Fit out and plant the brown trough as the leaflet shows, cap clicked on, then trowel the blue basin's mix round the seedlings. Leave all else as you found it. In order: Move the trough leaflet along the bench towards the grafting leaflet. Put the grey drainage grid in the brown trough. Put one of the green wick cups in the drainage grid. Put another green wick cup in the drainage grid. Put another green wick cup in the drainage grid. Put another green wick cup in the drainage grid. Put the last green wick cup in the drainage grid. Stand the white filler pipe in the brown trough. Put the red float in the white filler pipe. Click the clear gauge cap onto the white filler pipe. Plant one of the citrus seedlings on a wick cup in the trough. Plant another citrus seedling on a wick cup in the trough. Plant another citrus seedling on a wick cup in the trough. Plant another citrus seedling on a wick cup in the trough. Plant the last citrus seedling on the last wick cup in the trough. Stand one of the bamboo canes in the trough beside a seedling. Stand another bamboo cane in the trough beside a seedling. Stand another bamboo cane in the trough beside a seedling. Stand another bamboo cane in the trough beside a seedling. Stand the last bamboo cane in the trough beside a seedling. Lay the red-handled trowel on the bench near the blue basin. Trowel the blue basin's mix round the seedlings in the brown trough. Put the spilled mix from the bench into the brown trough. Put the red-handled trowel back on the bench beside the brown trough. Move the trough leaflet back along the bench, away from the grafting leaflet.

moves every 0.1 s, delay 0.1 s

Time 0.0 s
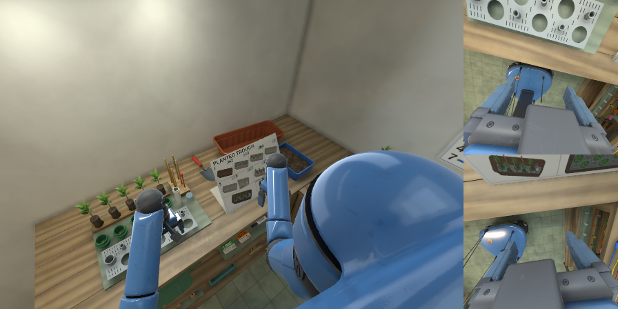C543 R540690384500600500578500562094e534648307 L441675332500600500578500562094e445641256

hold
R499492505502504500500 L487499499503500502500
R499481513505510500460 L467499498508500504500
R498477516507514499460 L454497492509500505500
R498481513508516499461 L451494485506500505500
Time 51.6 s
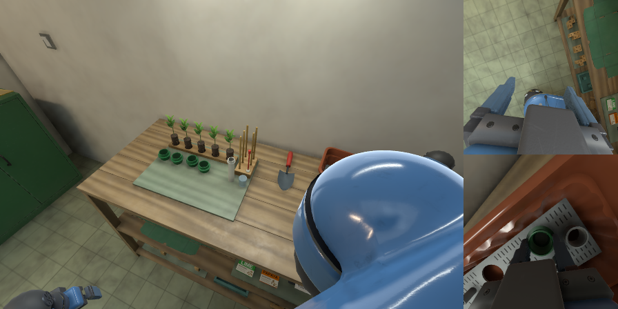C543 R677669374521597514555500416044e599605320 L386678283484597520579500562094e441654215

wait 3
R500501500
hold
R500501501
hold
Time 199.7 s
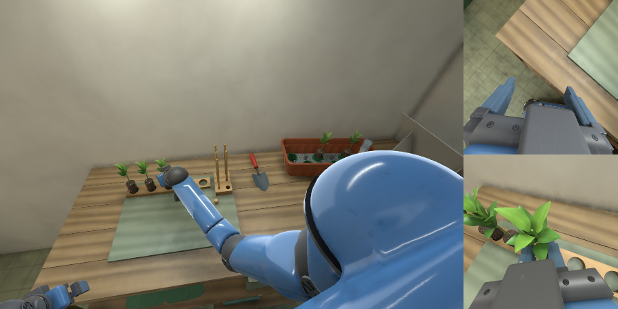C543 R423669402453564560579500562025e503643308 L385660284474591533579500562094e442654215

hold
hold
R500500500500500500497
hold
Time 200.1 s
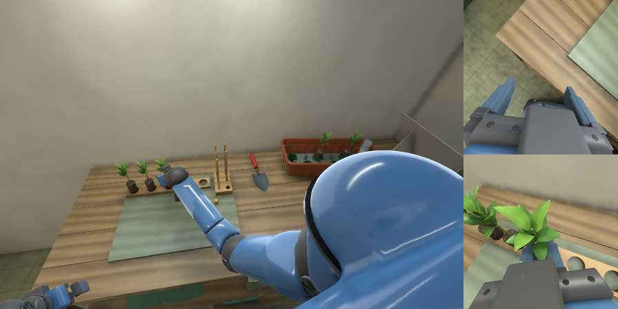C543 R423669402453564560579500562022e503643307 L385660284474591533579500562094e442654215

R500499500500500500497
hold
R500500500500500500497
hold
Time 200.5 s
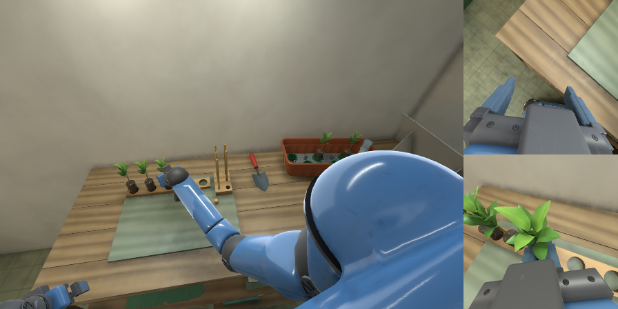C543 R423669402453564560579500562015e503643307 L385660284474591533579500562094e442654215

R500500500500500500497
hold
R500499499500500500497
hold
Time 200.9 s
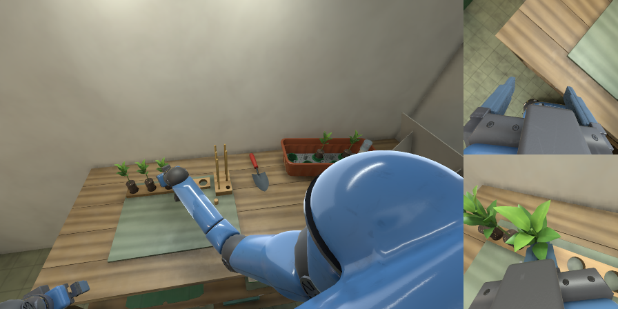C543 R423669402453564560579500562009e503643307 L385660284474591533579500562094e442654215

R500500500500500500497
hold
hold
R500487500501500500507
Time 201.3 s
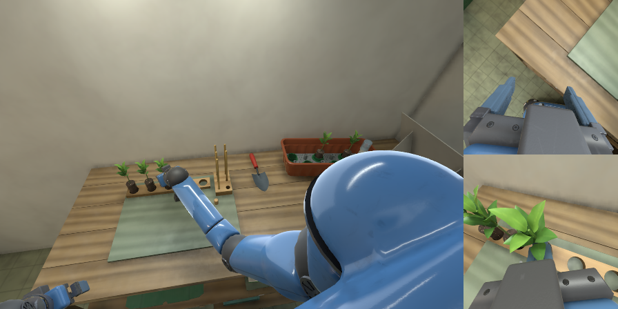C543 R423669402453564560579500562002e503643308 L385660284474591533579500562094e442654215

R501474500
R507466502500501500500
R516464505500503500500
R529467511500505500500
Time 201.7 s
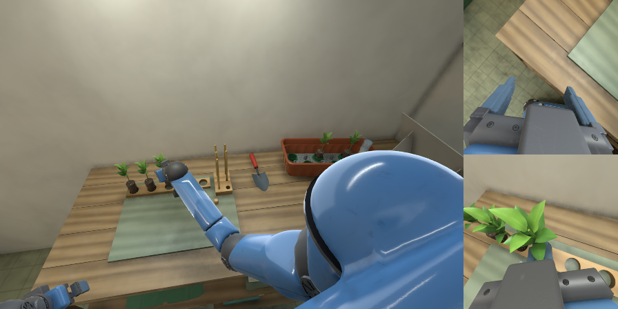C543 R424660402453564561579500561003e502643308 L385660284474591533579500562094e442654214

R540471517500507500500
R545474520500508501500
R547476522500509501500
R547478523501509500500
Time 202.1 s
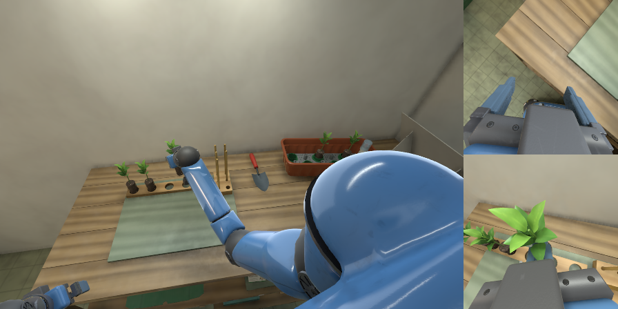C543 R440646409459564565585500553003e506642311 L385660284474591533579500562094e442654214

R547480523501509500500
R548483523501510500500
R550487522501511500500
R552491520501511500500
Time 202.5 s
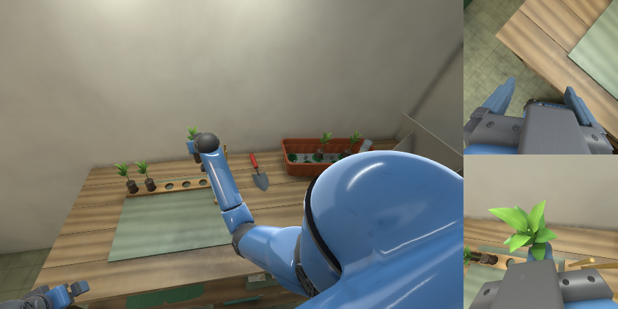C543 R462638419468563571591500541003e511642316 L385660284474591533579500562094e442654215

R554493517501512500500
R556496511500513500500
R557498505499513500500
R557498500499513500500
